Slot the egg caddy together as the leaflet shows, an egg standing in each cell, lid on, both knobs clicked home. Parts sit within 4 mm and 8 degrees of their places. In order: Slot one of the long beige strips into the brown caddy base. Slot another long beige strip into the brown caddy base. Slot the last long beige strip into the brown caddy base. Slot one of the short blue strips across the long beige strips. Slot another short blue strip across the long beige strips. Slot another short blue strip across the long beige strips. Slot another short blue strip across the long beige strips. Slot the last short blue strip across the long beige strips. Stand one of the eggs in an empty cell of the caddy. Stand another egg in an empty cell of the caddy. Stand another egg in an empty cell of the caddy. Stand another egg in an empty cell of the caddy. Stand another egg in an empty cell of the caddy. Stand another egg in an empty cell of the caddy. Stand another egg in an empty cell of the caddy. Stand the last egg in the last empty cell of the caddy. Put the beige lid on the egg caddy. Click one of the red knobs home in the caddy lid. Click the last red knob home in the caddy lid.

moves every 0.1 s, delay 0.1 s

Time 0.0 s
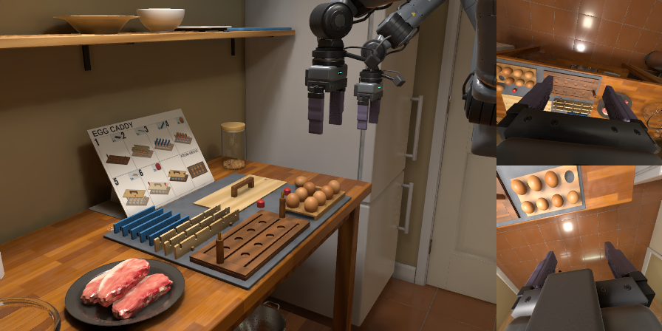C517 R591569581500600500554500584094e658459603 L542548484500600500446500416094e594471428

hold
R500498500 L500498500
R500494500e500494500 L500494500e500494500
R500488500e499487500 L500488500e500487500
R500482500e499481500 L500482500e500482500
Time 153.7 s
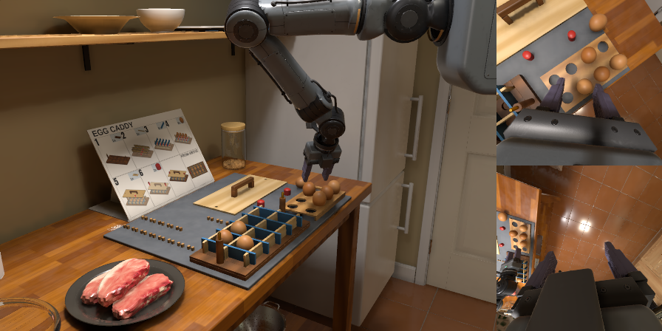C517 R659527589500600500600500494094e710417542 L552608570489588546598501521054e501496514

L508515507
L503514503
hold
L500502499
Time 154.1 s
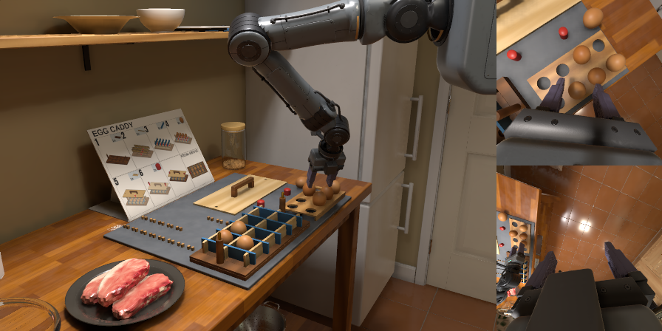C517 R659527589500600500600500494094e710417542 L555613572489588546598501521054e502503516

hold
L500500500
L500501500
L500506500
L500512500500500499500
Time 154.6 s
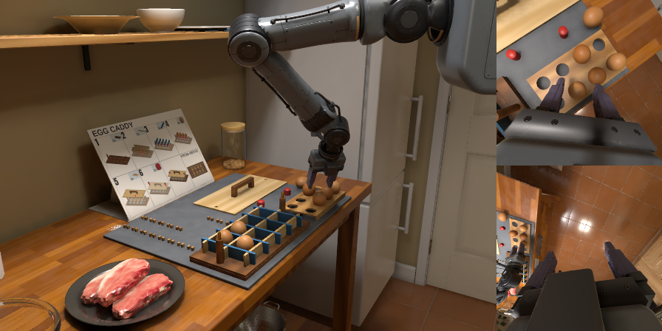C517 R659527589500600500600500494094e710417542 L555613572489588546598501521054e502503516

L500518500
L499519500501500500482
L500513500
L500506500500500500500
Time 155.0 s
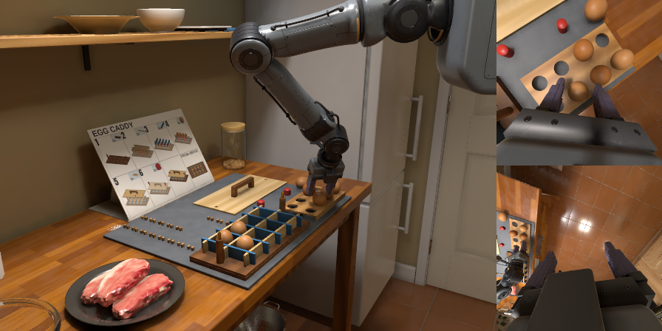C517 R659527589500600500600500494094e710417542 L555620572490588546598500521054e503509516

L500502500
hold
hold
hold
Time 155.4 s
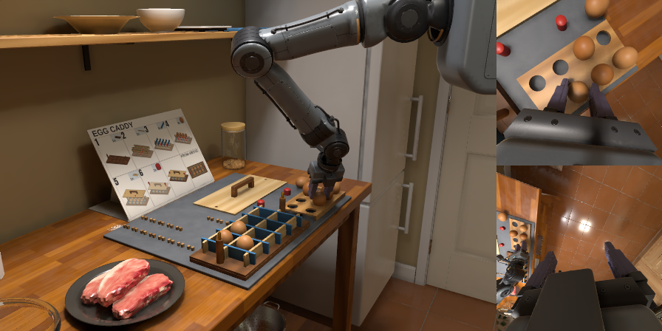C517 R659527589500600500600500494094e710417542 L555622572490588546598500521039e503510516

hold
L500500500500500500495
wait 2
L500486500500500500508
L499471498
L493460493
L488458484
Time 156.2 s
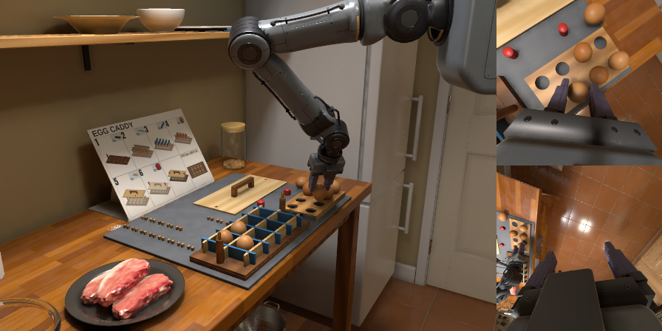C517 R659527589500600500600500494094e710417542 L554613571490588546598500521040e502505515

L479471472
L472488461e500457490
L468498457e502469491
L466501456500500500500
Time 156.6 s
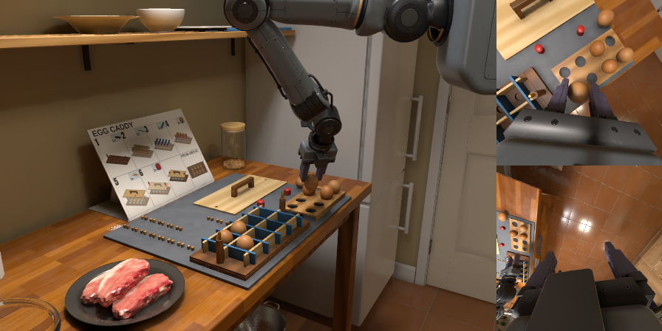C517 R659527589500600500600500494094e710417542 L544603558490588546598500521040e501484512

L465503456
L466503456
L466503456
L466504455
